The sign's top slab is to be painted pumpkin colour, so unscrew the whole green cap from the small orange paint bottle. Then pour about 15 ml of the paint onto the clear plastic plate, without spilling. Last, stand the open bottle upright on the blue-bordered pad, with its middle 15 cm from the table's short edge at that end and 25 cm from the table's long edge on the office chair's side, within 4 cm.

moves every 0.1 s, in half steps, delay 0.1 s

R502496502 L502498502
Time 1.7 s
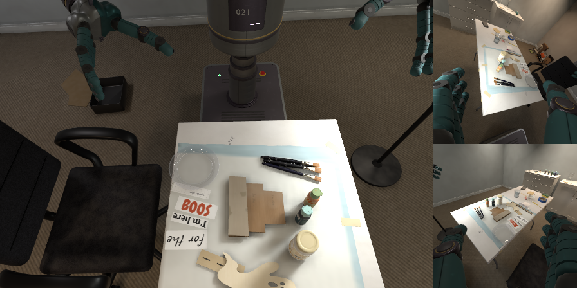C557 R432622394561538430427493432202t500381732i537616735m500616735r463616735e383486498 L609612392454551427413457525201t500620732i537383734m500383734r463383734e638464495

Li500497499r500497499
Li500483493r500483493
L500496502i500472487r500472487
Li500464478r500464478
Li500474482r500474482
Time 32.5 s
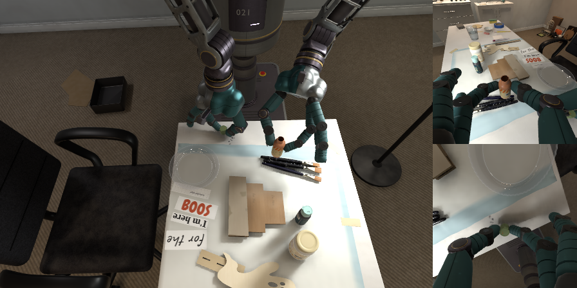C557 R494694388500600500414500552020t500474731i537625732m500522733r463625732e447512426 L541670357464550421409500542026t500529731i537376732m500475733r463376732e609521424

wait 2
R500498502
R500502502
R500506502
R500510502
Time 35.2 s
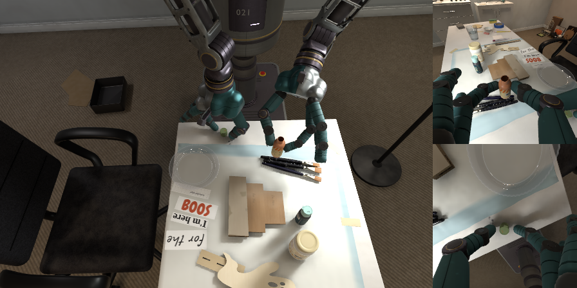C557 R494695388500600500414500551056t500457732i537660710m500541735r463661710e447513426 L540670357464550421409500542026t500529731i537376732m500475733r463376732e609521424

R500438502t500492500i500504496m500508500
R493416503500500502500t500498500m500501500r500501499
R480402501495498503500r500502498
R461404502491494505500 L497496504
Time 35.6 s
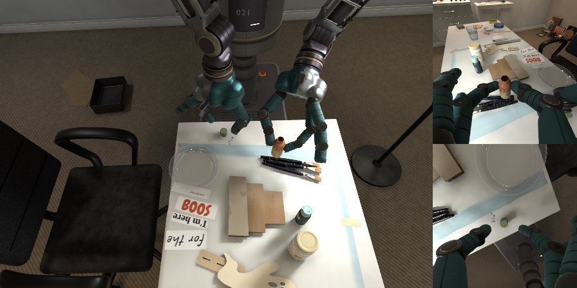C557 R493682388500600499414500551072t500449732i537664707m500549735r463662709e445505430 L540670357464550421409500542026t500529731i537376732m500475733r463376732e610521424

R435416501485492506500r500503497 L488498502499504496500
R415432502480490509500 L471498501495508491500
R402444502476488510500 L447500499492514485500
R403450500476488510500e514432549 L433504501491518480500
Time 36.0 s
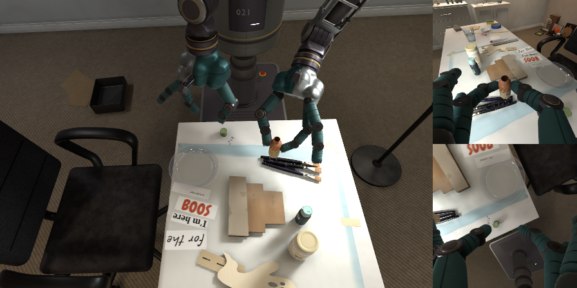C557 R477665387496599483410504544071t500449732i537664706m500548735r463661709e441484444 L535670357462550422412506547026t500529731i537376732m500475733r463376732e605522423

R409456501478490511500r500504496e515444543 L425502500491522478500
R418460503480492511500 L429502500491522478500
R420462503480492511500 L427502500491522478500
R415460502478492513500 L425502502491522478500e416494490
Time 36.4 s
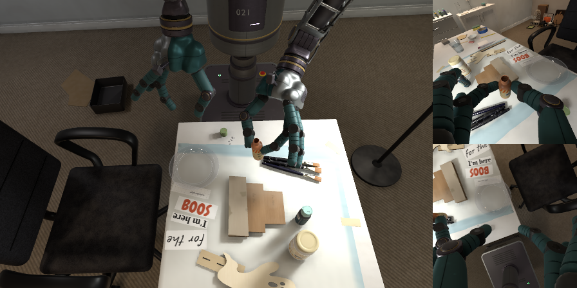C557 R462658386493595470407505537071t500449732i537664706m500548735r463661710e441475452 L522672357458551425421520558026t500529731i537376732m500475733r463376732e594521420

R409460501476492510500 L419502501492522476500
R407456501474492510500 L413504502490524474500
R401454500474490510500 L411504499488526472500
R401452500472488510500 L411502499488526474500
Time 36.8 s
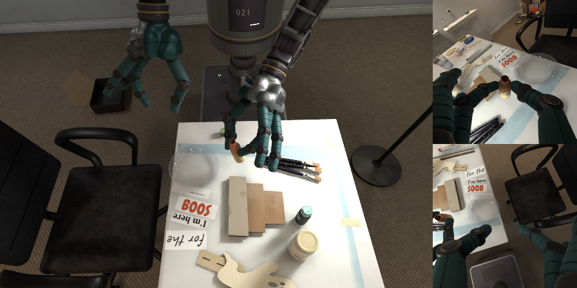C557 R444650386489588454405504530071t500449732i537664706m500548735r463661710e426473463 L505673356454553429437537568026t500529731i537376732m500475733r463376732e577520419

R401454500472488510500 L413502500490526474500e401490508
R403454500472490510500 L421504501490526474500e403490512
R405454498472490508500 L433504499488524474500e411496514
R411458499474490508500 L449508500486522473500e416502514
